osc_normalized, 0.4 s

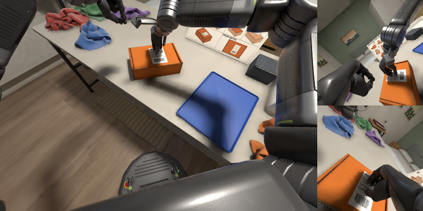R 633 -129 885, 0 0 -100, 100 1 0, 13, tips 15 33 125, 21 61 126, 4 61 126, -12 62 122, -27 63 109. L 619 -1 1026, 22 -34 -91, -50 77 -41, 0, tips 11 -43 120, 20 -50 126, 7 -44 64, -10 -42 57, -22 -41 52. Base. Camera 146 -17 1245, 45 -14 -88, -22 -97 4

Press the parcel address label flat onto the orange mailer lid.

[0.001, -0.002, -0.078, 0.000, 0.000, 0.000, 0.72, 0.000, 0.000, 0.000, 0.000, 0.000, 0.000, 0.000, 0.000, 0.000, 0.000, 0.000, 0.000, 0.000, 0.000, 0.000, -0.001, -0.002, 0.001, 0.000, 0.000, 0.000, 1.00, 0.013, -0.111, -0.053, 0.021, 0.123, -0.065, 0.000, 0.001, -0.003, -0.005, -0.006, 0.001, 0.001, -0.002, 0.003, 0.000, 0.000, 0.000]
